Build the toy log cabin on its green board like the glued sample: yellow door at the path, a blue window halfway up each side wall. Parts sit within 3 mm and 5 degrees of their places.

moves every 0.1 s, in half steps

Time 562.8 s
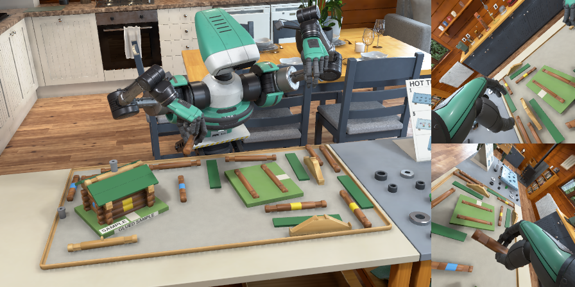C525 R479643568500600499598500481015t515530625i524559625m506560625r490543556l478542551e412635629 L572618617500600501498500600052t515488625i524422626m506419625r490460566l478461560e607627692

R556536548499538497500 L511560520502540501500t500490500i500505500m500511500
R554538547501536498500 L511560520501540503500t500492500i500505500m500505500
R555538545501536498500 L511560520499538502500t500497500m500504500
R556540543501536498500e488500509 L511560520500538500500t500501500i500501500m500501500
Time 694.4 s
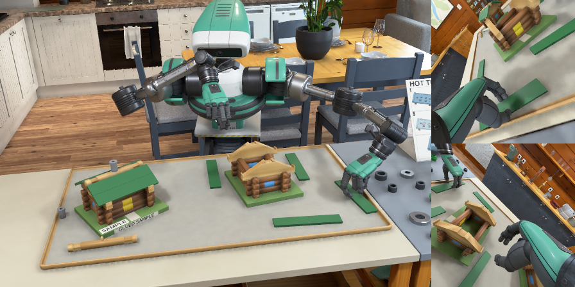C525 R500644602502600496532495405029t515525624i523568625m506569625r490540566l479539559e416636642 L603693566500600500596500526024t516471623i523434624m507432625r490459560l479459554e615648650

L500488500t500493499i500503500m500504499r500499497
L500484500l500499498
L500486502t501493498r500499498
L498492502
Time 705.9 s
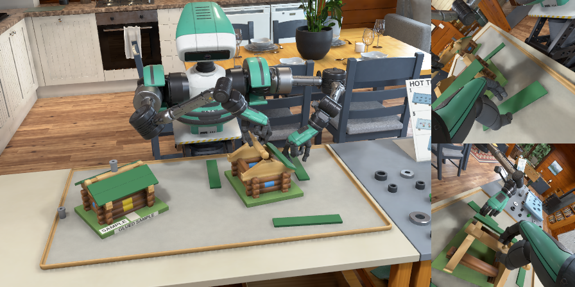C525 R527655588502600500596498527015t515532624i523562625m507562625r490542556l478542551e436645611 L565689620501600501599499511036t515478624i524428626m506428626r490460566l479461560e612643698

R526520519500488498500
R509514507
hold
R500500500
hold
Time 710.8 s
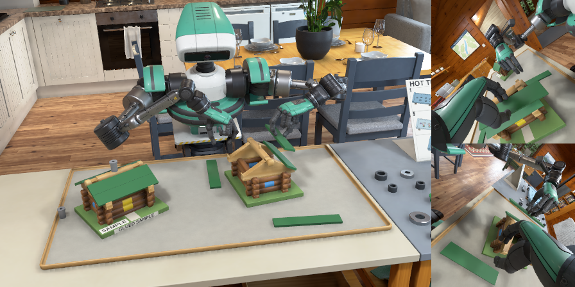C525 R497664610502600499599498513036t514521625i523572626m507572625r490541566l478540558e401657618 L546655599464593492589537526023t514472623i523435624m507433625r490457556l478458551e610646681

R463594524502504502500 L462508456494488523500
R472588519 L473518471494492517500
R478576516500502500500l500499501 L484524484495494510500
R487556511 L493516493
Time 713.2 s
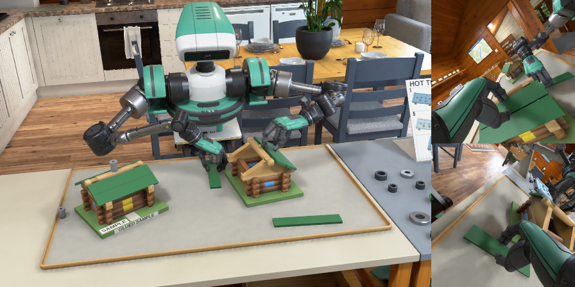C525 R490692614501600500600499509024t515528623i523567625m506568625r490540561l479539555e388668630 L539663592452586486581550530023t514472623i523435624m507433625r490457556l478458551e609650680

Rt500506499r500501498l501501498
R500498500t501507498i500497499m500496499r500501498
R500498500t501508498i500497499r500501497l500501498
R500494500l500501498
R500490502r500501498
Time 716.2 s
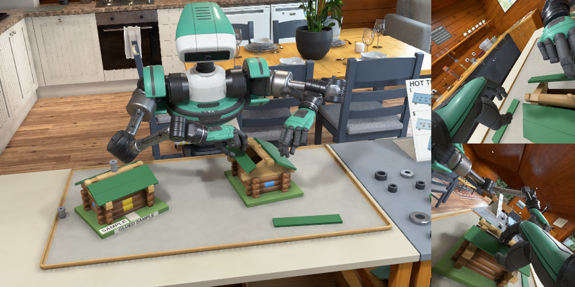C525 R511662586551585514582448524023t515529623i523566625m507568625r490542556l478542551e412671620 L549655562485597481551524582036t515478624i523428625m506428625r490460566l479461559e602641663

R500500500 L516552441513464491500
L518562442513464493500
L518570440513462493500e468500459
L518570440513462493500e462500456
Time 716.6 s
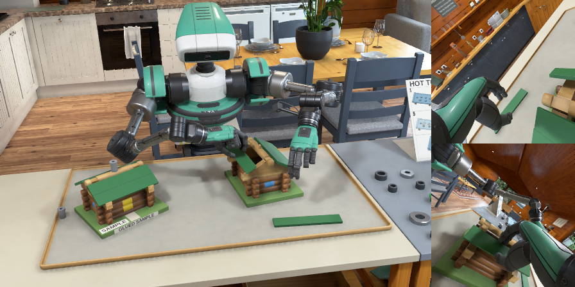C525 R511662586550585514582448524023t515529623i523566625m507568625r490542556l478542551e412671620 L553667549494599488529513595036t515478624i523428625m506428625r490460566l479461559e596641654

L518570440513462493500e455504451
L518572442515464495500e449508451
L517568448512468497500
L515562455510472497500
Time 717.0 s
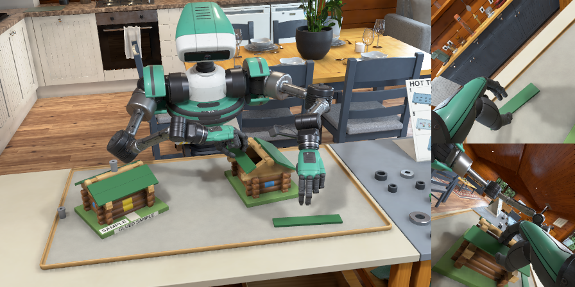C525 R511662586550585514582448524023t515529623i523566625m507568625r490542556l478542551e412671620 L557681538499600497505503600036t515478624i523428625m506428625r490460566l479461559e586642644

L511552471506480499500
L506540484504488498500
L505524494
hold
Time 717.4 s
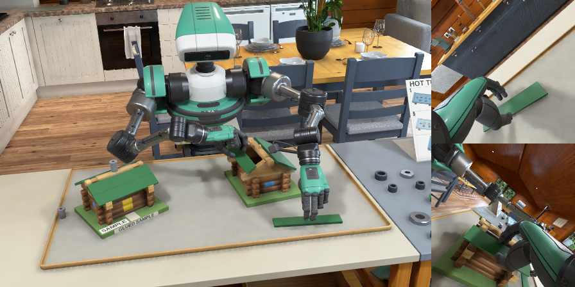C525 R511662586550585514582448524023t515529623i523566625m507568625r490542556l478542551e412671620 L559689534500600501495499600036t515478624i523428625m506428625r490460566l479461559e580644639

hold
hold
R502506502500498498500 L500508502
R502512502 L500518502
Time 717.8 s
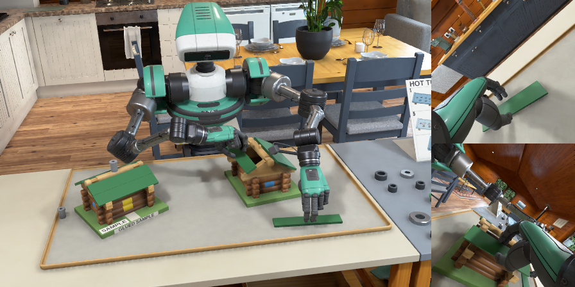C525 R511663587551585514581447524023t515529623i523566625m507568625r490542556l478542551e412671620 L559691534500600501495499600036t515478624i523428625m506428625r490460566l479461559e580645639

R502514500500500498500 L500522502
R500512500 L500516502
R500510500 L500510502
R498508502 Lt500497500i500502500m500503500
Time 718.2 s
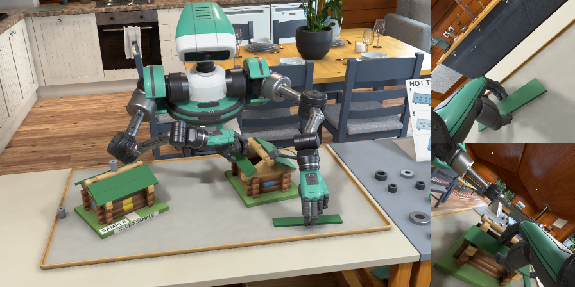C525 R511665586552585514581447524023t515529623i523566625m507568625r490542556l478542551e412673621 L559694534500600501495499600036t515478624i523428625m506428625r490460566l479461559e581646640

R498508500 Lt500495500i501500500m500505500
R496506500 Lm500502500
Lt500497499i500502499
Lt501494498i499504499m500503498r500500498l500500498
Lr500500497
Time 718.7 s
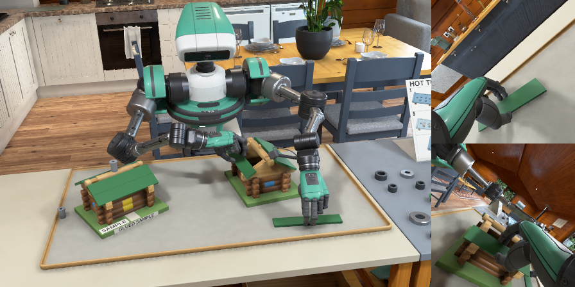C525 R510667586552585514581447524023t515529623i523566625m507568625r490542556l478542551e411674621 L559694534500600501495499600033t515476624i524429625m506429626r490460566l479461559e581646640

L500498500t501494499i499504500m500504499l500500497
Lr500500497
Lr500500497l500500498
Lt500497500l500499498
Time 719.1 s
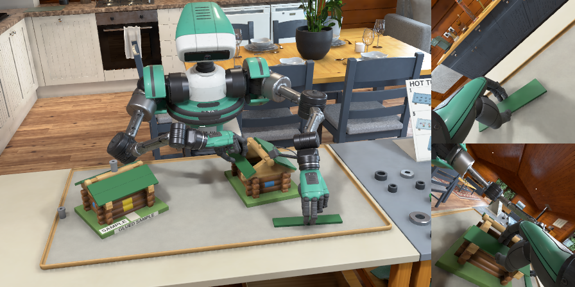C525 R510667586552585514581447524023t515529623i523566625m507568625r490542556l478542551e411674621 L559693534500600501495499600026t516472623i523432625m506431625r490460562l479461556e581646640

Lt500496499i500503499m500503499r500499498
L500500502t500495499m500504499r500499498l500499498
L500498500t500494499i500504499r500499498l500499498
L502496500t500493499m500505499r500499497l500499498
L500492500l500499498
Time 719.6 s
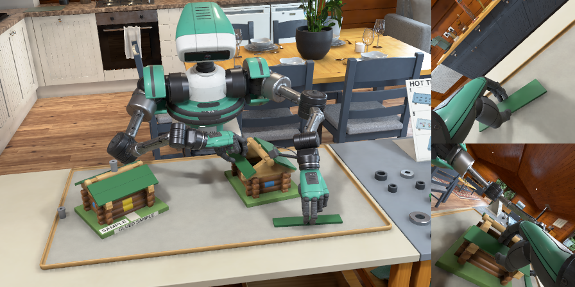C525 R510667586551585514581447524023t515529623i523566625m507568625r490542556l478542551e411674621 L559693534500600501495499600023t515471624i523434624m506432625r490459559l478459553e581646640

L500486502l500499498
L500482502r499499498
hold
L500494500
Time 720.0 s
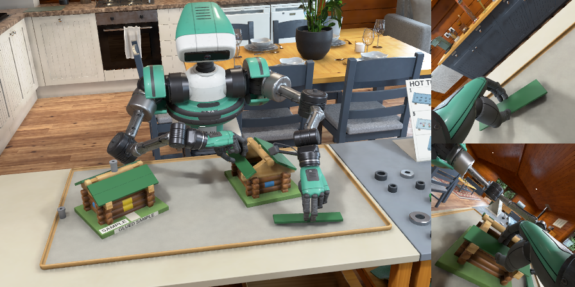C525 R510667586551585514581447524023t515529623i523566625m507568625r490542556l478542551e411674621 L559691534500600501495499600023t515471624i523434624m507432625r490458556l478458551e581645640

hold
hold
Rt501507499i500498500m500497499l500500501 L498480502500502498500
Rt500501500i500502501m500500499r500499502l501498502 L496462504502504498500
R500494500t500494501i500506501m500504500r500498507l500499504 L489440513504510500500
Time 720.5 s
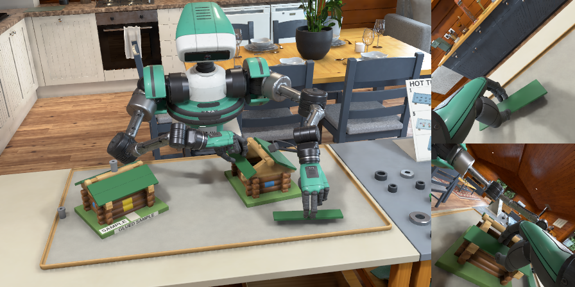C525 R510667586551585514581447524023t515529624i524566625m507568625r490542557l478541552e411674621 L559687534501600501496499600023t515471624i523434624m507432625r490457556l478458551e581644639

R498488500t500491500i500508500m500505500r500499505l500498505 L481428524506516501500e506466503
R498474502t500491501i500506500r500499504l500499504 L474414534510524499500e504458504
R494462501500502500500r500500502l500500502 L468408539512528497500
R474456495500512502500r500500502l500500502 L463406542514532497500
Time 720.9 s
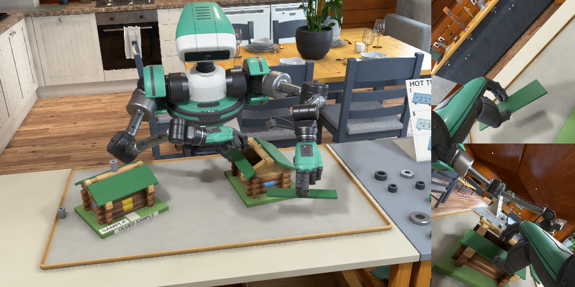C525 R510662586552585514581447524038t515520624i524573625m507573625r490540563l478539557e411672620 L554670540502600507511493599023t515471624i523434624m507432625r490457556l478458551e581636640

R449456489499522506500t500504500i500497500m500498500r500500504l501500503e449474507 L463408544514532497500
R425462482499530508500t500506499i500499500m500499500r500500503e428474517 L461412546514534497500
R413472481499534510500t500509498i500497499m500497499r499500500l501500500e421476526 L459420548513534495500
R409478481499538510500t500501500i500499500m499500500r499500500l500500501 L459444548515534495500
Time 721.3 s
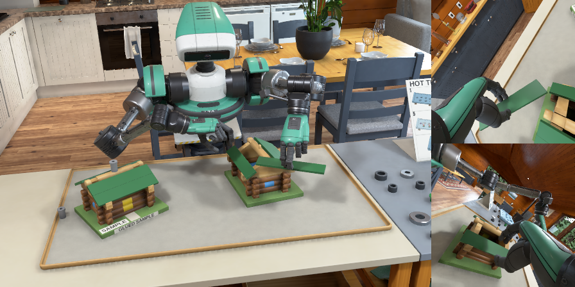C525 R496655583549587503587451507031t515525624i524571625m507572625r490540566l479539559e398667623 L546653550507599515534483593023t515471624i523434624m507432625r490457556l478458551e578628639

R410476479501538512500t500503500i500498500m500498500r500500499l500500499 L461464546515534495500
R410478479501538512500t500497501i500500501m500499501r500500501l500500501 L461482548513536493500
R410476479501536510500t500501500m500499500 L459490548513536491500
R410478481503536510500t500497500i500499500m500499500 L459494550513534491500
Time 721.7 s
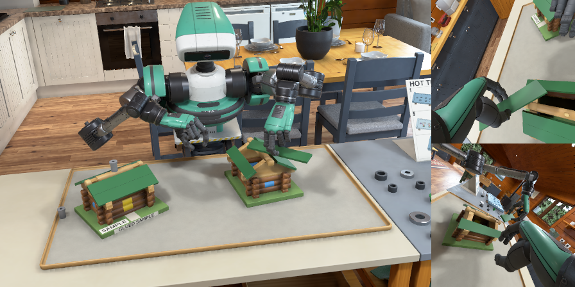C525 R480651578542590493589457486029t515526624i524570626m506570625r490540566l479539559e384662631 L539648559515597520552475581023t515471624i523434624m507432625r490457556l478458551e576626638

R410478479503538510500t500498500i500499500 L459496548511534491500
R412480479505538511500 L461500548511534491500e496492502
R412482479505538511500 L461504550511534491500e494494497
R410482477505538511500 L461504550509534491500
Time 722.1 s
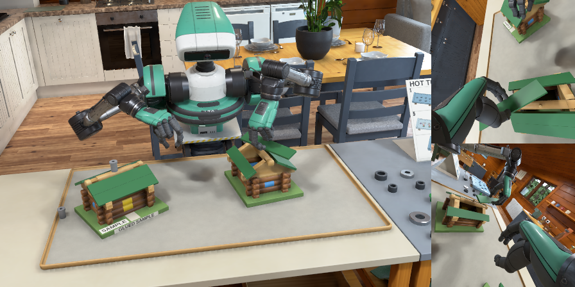C525 R458646573531594485584465458030t515524624i524570626m506570625r490540566l479539560e374655639 L531647570528593523570464561023t515471624i523434624m507432625r490457556l478458551e575625638

R410484477505538511500e466466535 L459510550509536489500
R410482477505538511500 L459512550507536489500
R410486477507538509500 L461520550507534489500
R412488477507538509500 L465528545507530489500
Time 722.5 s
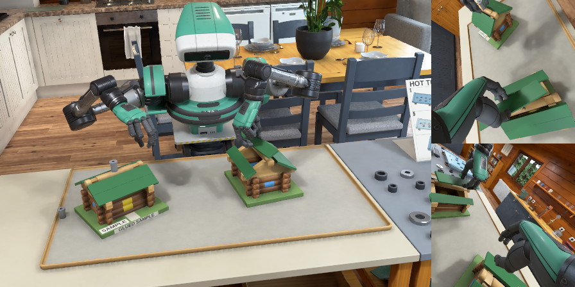C525 R439643568520596482571473435031t515524624i524570626m506570625r490540566l479539560e368649646 L523650581541589518580455540023t515471624i523434624m507432625r490457556l478458551e574626637

R412488477509536509500 L470538537505524490500
R412490477509536507500 L479538524503516494500
R410492475509538507500 L491534513502508498500
R410500475507538507500 L497520506502504500500
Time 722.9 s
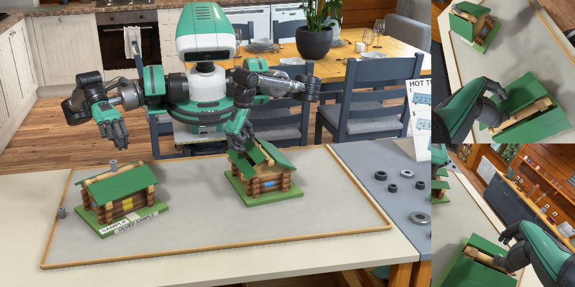C525 R420642563511598484552480417031t515524624i524570626m506570625r490540566l479539560e365646649 L518657586548587515582450528023t515471624i523434624m507432625r490457556l478458551e574630636

R410508477509538507500
R410524477510538505500
R410534475510538505500
R410544475510538505500
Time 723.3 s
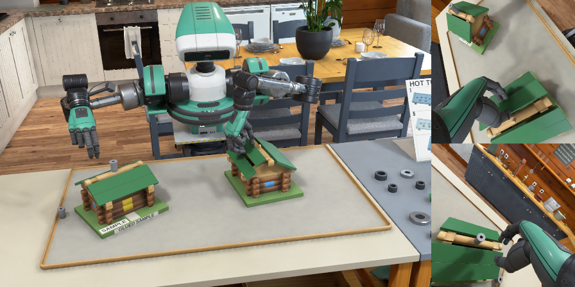C525 R401646557504599489528488405031t515524624i524570626m506570625r490540566l479539560e364645652 L518658586548587515582450527023t515471624i523434624m507432625r490457556l478458551e574630636

R412548477510538503500
R420564480510534503500
R430580481508528503500
R441594484506524501500
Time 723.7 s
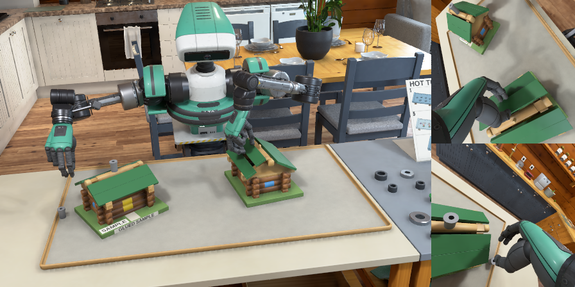C525 R386657553501600495507495400031t515524624i524570626m506570625r490540566l479539560e363646654 L518658586548587515582450528023t515471624i523434624m507432625r490457556l478458551e574630636

R451598487506522501500
R459590490504518500500
R467576491502514500500e497502506
R478558496502508500500e497498506
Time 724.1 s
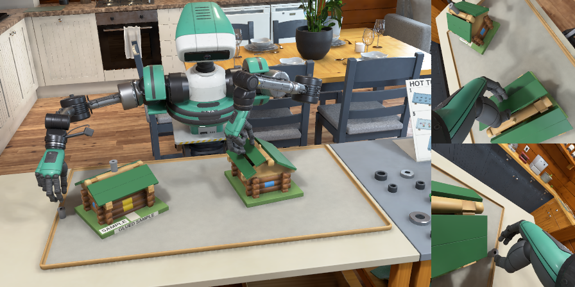C525 R375678550501600499491499400031t515524624i524570626m506570625r490540566l479539560e362647657 L518658586548587515582450528023t515471624i523434624m507432625r490457556l478458551e574630636

R488540499500504502500
R496522500500502502500
hold
hold
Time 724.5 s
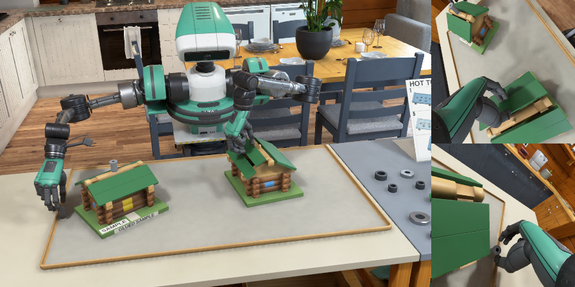C525 R374684550500600499489499401031t515524624i524570626m506570625r490540566l479539560e362647657 L518658586548587515582450528023t515471624i523434624m507432625r490457556l478458551e574630636

hold
hold
R500512500 L500504502498500498500
R500526500 L502510502496500496500
R500532500 L502514502
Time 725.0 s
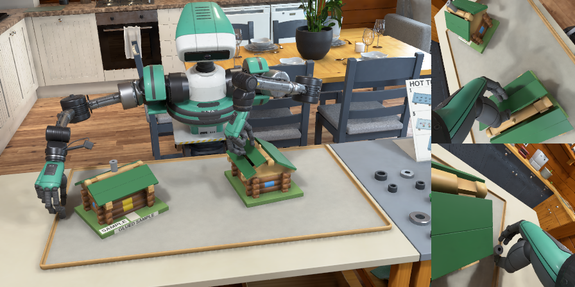C525 R374686550500600499489499401031t515524624i524570626m506570625r490540566l479539560e362647658 L519659586549586514581449528023t515471624i523434624m507432625r490457556l478458551e574630636

R500526500t500502500i500496499m500498500 L500514502498500500500
R500518500t500504500i500494499m500496500 L500512500
R500510502t500504500i500495500m500496500 L500508500e504496502
R500504502t500504500i500496500m500496500 L500506500
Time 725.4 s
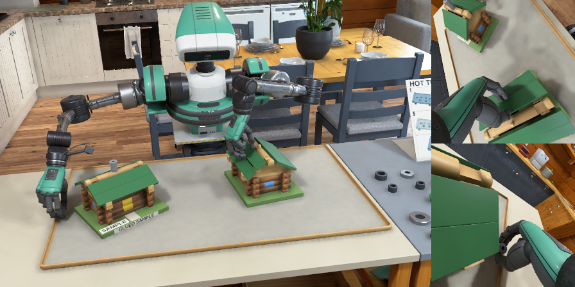C525 R374690550500600499489499401023t515527624i524565625m506566625r490540566l479539560e362648658 L519662586549586513581449529023t515471624i523434624m507432625r490457556l478458551e575631637

Rt500504500i500497500m500496500
Ri500495500m500496500 L500502502
Rt500504500m500496500
Rt500504500i500496500m500496500
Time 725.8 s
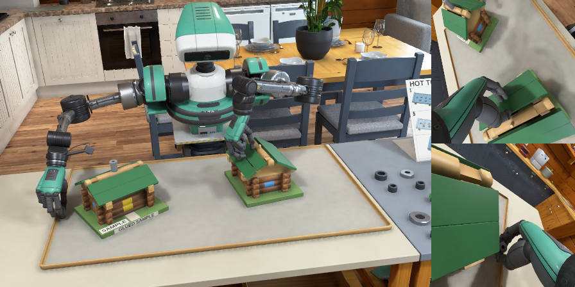C525 R374690550500600499489499401015t515531624i524561626m506561625r490540566l479539560e362648658 L519663586549586513581449529023t515471624i523434624m507432625r490457556l478458551e576631637

Rt500499500i500501500m500496500
R500496500i500501500m500495500
R500482500t500503500i500498500m500500499 Lt501497499i500500501m500502499r500500502l500501501
R502460500t501509498i499495499m500498499r500500499l500500499 L500498500t500503500i500496501m500498500r500501504l501501502
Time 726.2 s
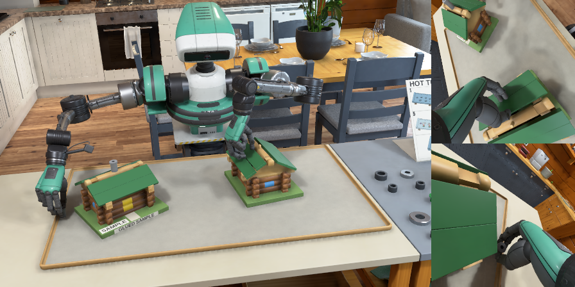C525 R374688550500600499489499401014t515530625i524561626m506558625r490540566l479539560e362648658 L519663586549586513581449529023t515471624i523434625m507431625r490458557l478459552e576631637

R508436503t501516496i499492498m500496498r500500497l500500497 L500494500t500508501i500493501m500496500r500502508l501502507
R516416504t502519493i498489496m499493497l501500497 L500488502t500509501m500495500
R523402506500498500500t502518494r500500497 L502476502m500497500l500501505
R533394509i498487496m499493497r500500497l501501498 L506462503r500500502l500501502
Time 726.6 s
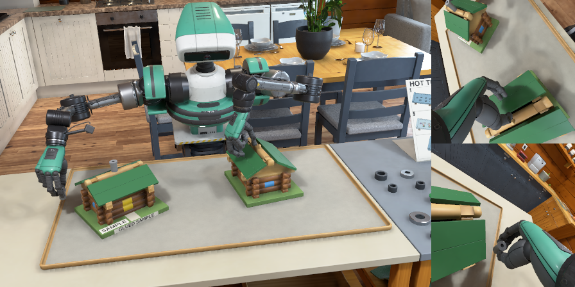C525 R377670551500600499490499401008t514535623i524561626m505555624r490540563l479540557e362647656 L519659586549586513581449529037t515479624i523427626m507427625r490460564l478461558e575630637

R543394512500496500500i497486495m500495498l501500498 L523446508500496504500r500500502
R553400513500496500500t504516495r500500497l500500498 L542438518497490508500t500498500i500502500m500502500l501500501
R571412517500494500500m500497499r500500497l500500498 L569438529495486514500t500494499
R586426521500494500500e520490464 L587450537494484517500t500498500
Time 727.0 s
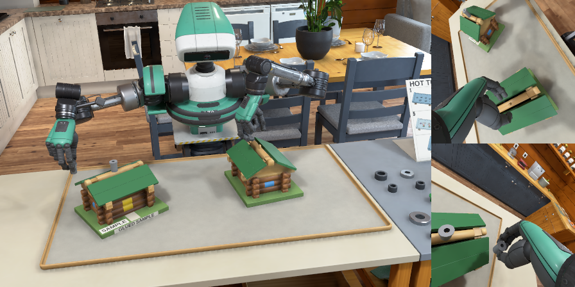C525 R387653553500600498493499400008t514535624i524561626m506554623r490540560l479540554e366646649 L526649590544589514582455534034t515478624i523429626m507428625r490460566l479461559e582627642

R594436524500494502500r500501497l500501498 L600476542494482519500t500495499i500503499m500502499
R598440524500492500500 L602504545494480519500t500501500i500501500m500501500
R600450524500492500500 L600528544492480519500e584534599
R602460525500492500500r500501499l500501498 L598540542492482517500e575536608
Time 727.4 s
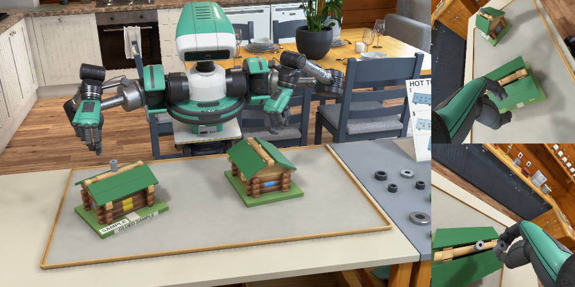C525 R410640559500600498498498400008t514535624i524561626m505554624r490541557l478541552e371644641 L549649600527595513582470549031t515476624i523430625m507430625r490459566l479461559e600633659

R608476527500490500500 L596546542492482517500e564534617
R610490527500490500500 L594550542492482517500e552530622
R612496528500492500500i497485495r500501499 L592550542490482517500e539518629
R612500528500492500500 L592552542490484515500
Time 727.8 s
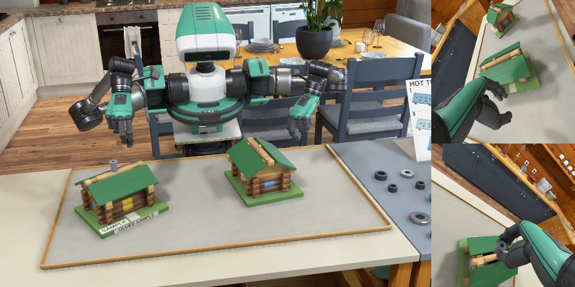C525 R430638564500600498504498400008t514535624i524561626m505554624r490542557l478542551e379644632 L566659607515598510578482560032t515476624i523430626m507430625r490459566l479461559e611638685

R612500528500490498500e538486466 L592554542488484515500
R610506527500490498500e539480468 L588556539488482515500
R610506527498492500500e539474470 L579552536491484513500
R610506527498492500500e545472468 L565548529493488509500
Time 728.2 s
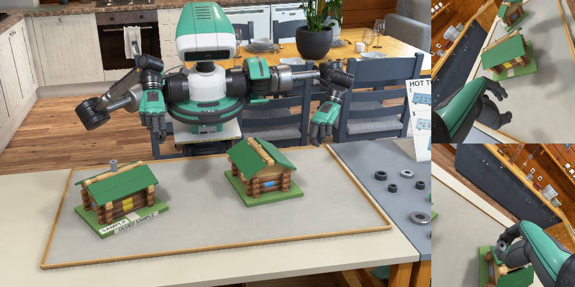C525 R456639571500600497511497401008t514535624i524561626m505554624r490542556l478542551e387641624 L585671616503600503571496570032t515476624i523430626m507430625r490459566l479461559e612638709

R610508525500492498500e554478465 L542542518495492506500
R612508526500490498500e558472468 L523532510496496504500
R612510526500490500500e561474470 L510520505
R610510527498492500500e569482471
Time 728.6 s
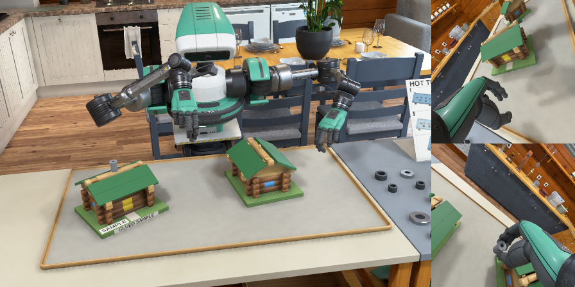C525 R479641576500600497517497402008t514535624i524561626m505554624r490542556l478542551e399635618 L589677618500600500569500572032t515476624i523430626m507430625r490459566l479461559e611637716

R610512529498492498500e577492472
R610514527500492498500t505516495i497484494m501498499r499501500e581494476
R610514525500490498500e584492481
R610514527498490500500e584490486
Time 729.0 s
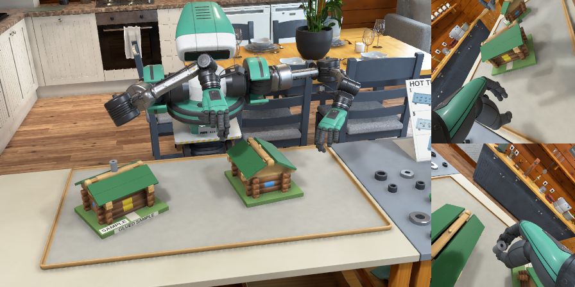C525 R502644582501600497523497403008t515535624i525561626m506554624r490543556l478542551e416633612 L589677618500600500569500572032t515476624i523430626m507430625r490459566l479461559e611637716

R610518529498492500500
R610514527498492498500e581480498
R598514524498492498500e566466505
R580514520498494498500e551458509
